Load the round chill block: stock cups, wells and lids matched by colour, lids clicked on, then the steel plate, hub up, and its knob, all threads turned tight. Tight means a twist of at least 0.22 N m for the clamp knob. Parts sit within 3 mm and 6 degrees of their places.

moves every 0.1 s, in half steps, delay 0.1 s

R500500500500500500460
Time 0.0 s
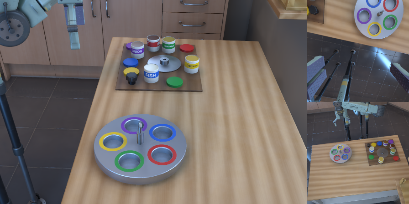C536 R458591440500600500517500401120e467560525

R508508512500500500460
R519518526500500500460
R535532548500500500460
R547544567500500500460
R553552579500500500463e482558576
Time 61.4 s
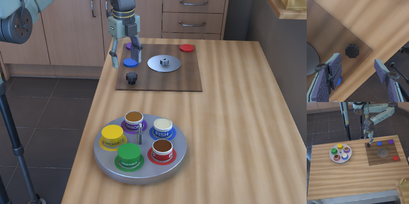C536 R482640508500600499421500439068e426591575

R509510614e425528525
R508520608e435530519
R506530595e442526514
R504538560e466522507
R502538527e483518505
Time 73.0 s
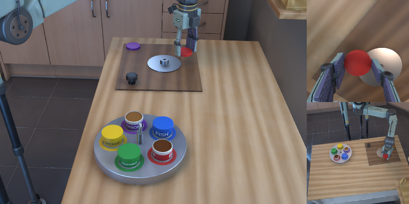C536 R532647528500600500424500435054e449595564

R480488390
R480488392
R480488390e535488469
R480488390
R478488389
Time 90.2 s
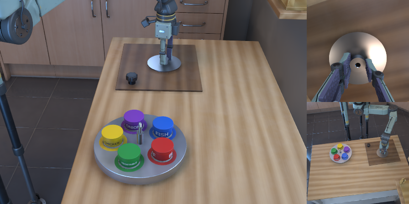C536 R515653530500600500472500404029e434595572

R486450423500488500500e526470483
R483460405500488500500e533470478
R483468396500488500500e538470473
R481474396500488500500e541474470
R482474394500488500500e546474465
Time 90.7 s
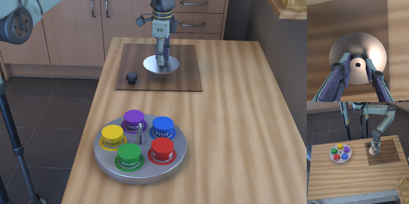C536 R510644506500600501483501401029e443587566

R482474394498486500500e549478461
R483474396498486500500e548474457
R483474396498488500500e549474451
R481474396500488500500e550474447
R479476395500488500500e552474439
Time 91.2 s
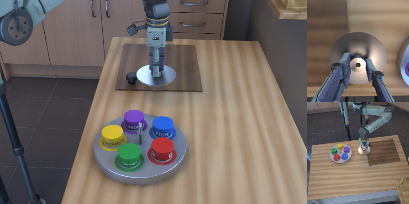C536 R506637478501600500495500400029e456581554

R481476396500488500500e548472437
R483476398498488500500e545472432
R483474398498486502500e544474428
R482474394498486500500e551496423
R482476394500488500500e552512419
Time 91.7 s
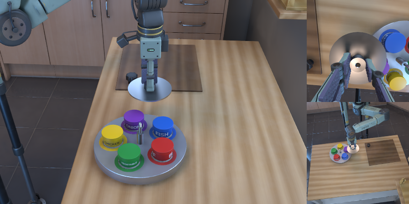C536 R500631447500600500509500400029e470575535

R481480396500488500500e545504413
R481482398498488500500e533488413
R481488404498488500500e523482419
R486500419498488500500
R493514447500488500500
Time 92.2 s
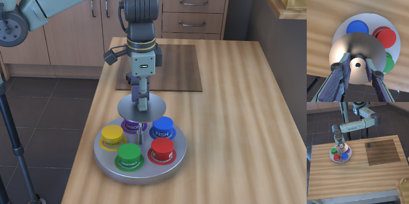C536 R496629422500600500520500402029e478574512

R497522477500492500500
R499516494498496500500
hold
R500496502
hold
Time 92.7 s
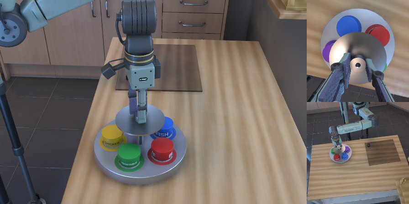C536 R496632421500600500523500403029e480575510

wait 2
R500506500
R500514500
R500518500
R500514500
R500518500
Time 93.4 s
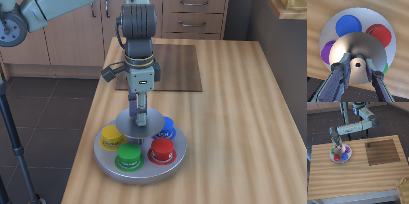C536 R496635421500600500523500403029e480577510

R500522500
R500524500
R500524500e502506498
R500518500e500500498
R500510500
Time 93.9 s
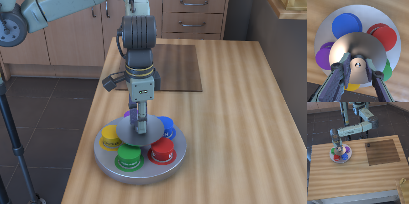C536 R496642421500600500523500403029e481579510

R500502500
hold
hold
R500502500500500500511
hold
hold
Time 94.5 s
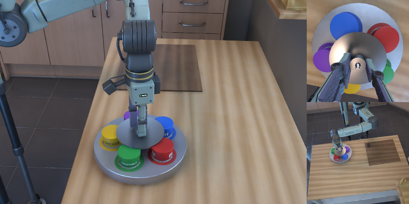C536 R496643421500600500523500403031e481580510

hold
hold
hold
R500488502
R500468502500498500500
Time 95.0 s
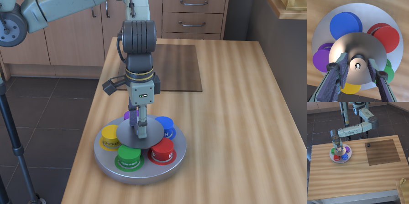C536 R496643421500600500523500403041e481579510

R498442508500494500512
R496422520502488500500
R495424542500484500500e486488536
R493450570500482500500e480500563
R490480594500482500500e470502586
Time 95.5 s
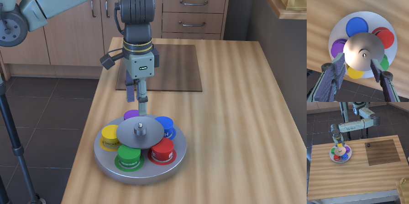C536 R495626430500600500533500406053e477575518

R489502602502482500500
R486516603502482500500
R488522604500484500500
R488524604500484502500e444516590
R488522604502482502500
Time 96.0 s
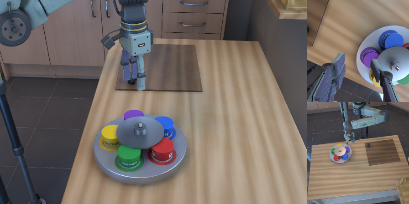C536 R491629457501600499548499412053e465578544

R488522604502482500500e432512580
R488522604502484500500e422504578
R487522601500484500500e418504570
R488522604502482500500
R490528598502482502500
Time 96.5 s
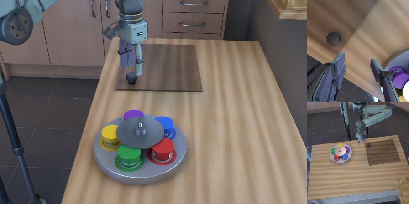C536 R488635485501600500561499421053e444581564

R489536590502484502500
R492540568500486500500
R496540536500488500500
R499530512502490500500e491506506
R500514500e500494500
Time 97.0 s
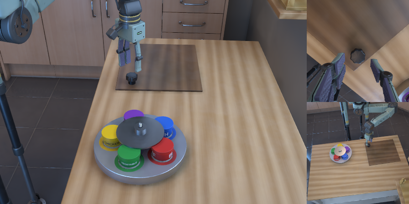C536 R486645499500600500571500429053e432588572

hold
hold
R500500500
R500508500
R500522500
R500532500
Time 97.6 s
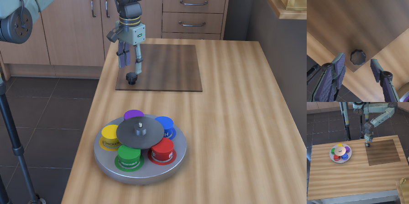C536 R486646499500600500571500430053e433589572

R500534498
R500530498
R500520500
R500510502500502500475
R500502500500504500500
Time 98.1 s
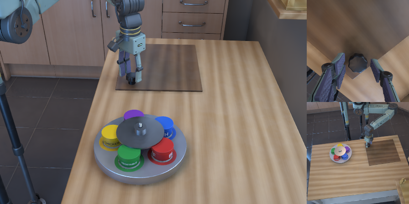C536 R486654499500600500571500429053e433592572

R500500500500504500500
hold
hold
hold
hold
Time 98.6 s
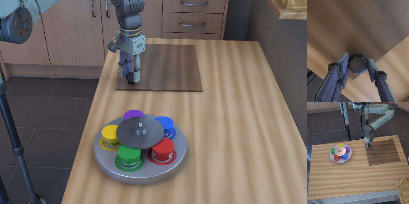C536 R486654499500600500569500428037e433592572

hold
R501480494500496500500
R502460482500492500500
R506450452500488500500e536460475
R510452422500484500500
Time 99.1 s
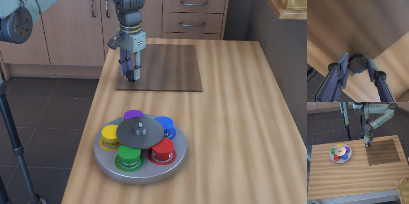C536 R487648497500600500572500431036e437588570

R512458404500482500500
R512462396498480500500
R511466392498480500500e577462426
R512468394498482500500e568458422
R512468396500482500500
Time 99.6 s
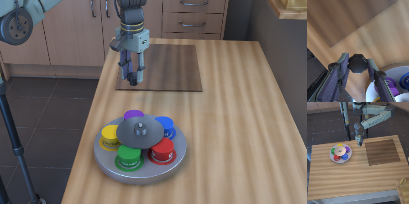C536 R490638470500600500583500444036e457577551

R512468396500482500500
R512468394498482498500e566502412
R512470394498482500500e560508410
R512474394498480500500
R513474392498480500500
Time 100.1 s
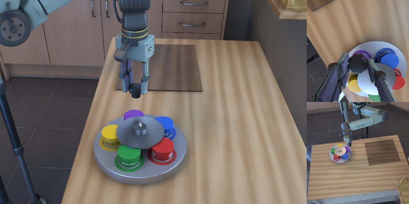C536 R493629442499600500591501459036e473573526

R510484404498482498500
R511494419498482498500
R507510446500484498500
R503522474500488500500
R502518492498494500500e503502497
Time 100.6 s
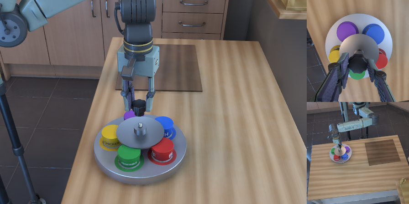C536 R495628421500600501597500475036e479572509

R502508500e499498504
hold
hold
R500508500
R500516500
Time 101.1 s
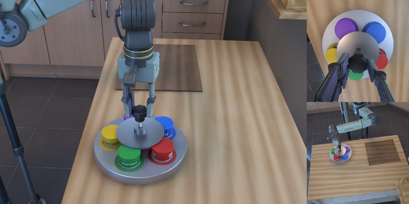C536 R496630421500600500597500476036e479572510

R500518498
R500516500
R500512500
R500510500
R500508500
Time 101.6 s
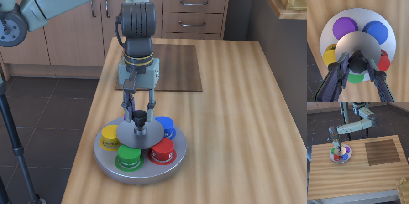C536 R496634421500600500597500476036e480574510

R500506500500506500500
R500504500500544500500
R500504500500586500500e508524502
R500504500500608500500
R500504500500614500500e508526500
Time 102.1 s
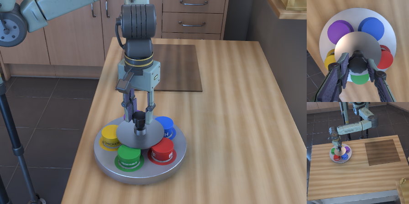C536 R496634421500600500580500440036e481579510

R500504500500614500500
R500504500500612500500
R500504500500612500500e508530500
R500504500500612500500
R500504500500612500500e506524499
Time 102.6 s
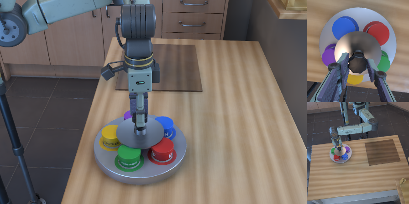C536 R496635421500600500490500400036e483586509

R500504500500614500500
R500504500500612500500e505522497
R500504500500610500500
R500504500500612500500e503516495
R500504500500612500500e498490502
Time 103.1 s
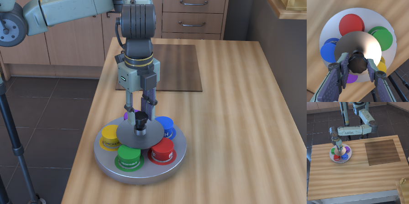C536 R496635421500600500406500466036e484591509

R500504500500612500500e498488502
R500504500500614500500e500500500
R500504500500612500500
R500504500500614500500e500498500
R500504500500612500500e498488502
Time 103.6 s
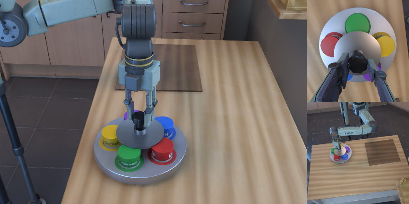C536 R496635421500600500416500554036e484590509

R500504500500612500500
R500504500500612500500e503514495
R500504500500612500500e500498500
R500504500500610500500e497488503
R500504500500610500500e500500500
